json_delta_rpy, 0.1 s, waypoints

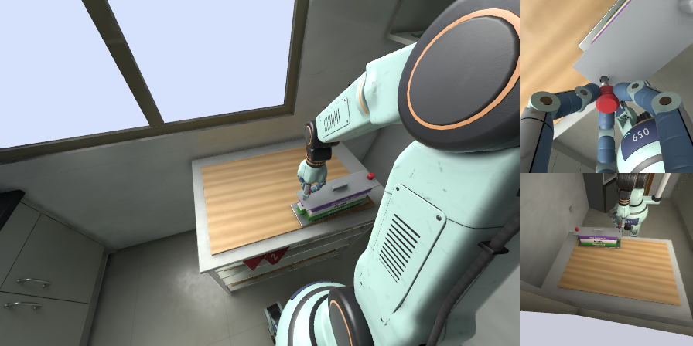R 348 -103 1014, -2 -5 -100, -96 -28 4, 18, tips 0 -16 147, 15 8 147, -16 9 146. Base. Camera 44 185 1552, 62 -21 -76, -32 -95 0

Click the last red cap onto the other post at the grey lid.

{"arm": {"position": {"x": -0.2, "y": 1.7, "z": -2.0}, "rotation": {"roll": 0.2, "pitch": 0.2, "yaw": -0.2}, "grip": 0.02, "thumb": {"thumb_x": 0.0, "thumb_y": 6.0, "thumb_z": -3.0}, "index": {"index_x": -8.0, "index_y": -4.0, "index_z": -3.0}, "middle": {"middle_x": 7.0, "middle_y": -5.0, "middle_z": -4.0}}, "base": {"forward": 0.1, "left": 0.6, "turn_left": 0.0}}
